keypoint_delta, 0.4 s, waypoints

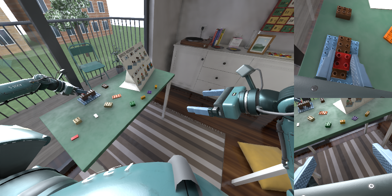R 199 256 271, -54 56 62, 73 -5 68, 110. L -436 409 530, 40 71 58, 82 -1 -57, 31. Base. Camera 483, 0 67 75, 100 0 0

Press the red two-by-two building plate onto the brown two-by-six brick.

L500507500475500517525500483 B500500500
